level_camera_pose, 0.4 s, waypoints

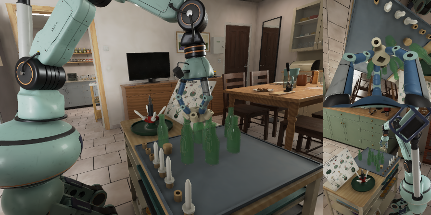R 104 122 457, 5 100 -2, -33 3 95, 34, tips 0 -16 145, 27 15 146, -26 14 146. Base. Camera 344, -1 23 97, 100 6 0
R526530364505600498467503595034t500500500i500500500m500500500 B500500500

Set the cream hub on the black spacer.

R513521399500600498471502596019t500513493i479490491m522490490
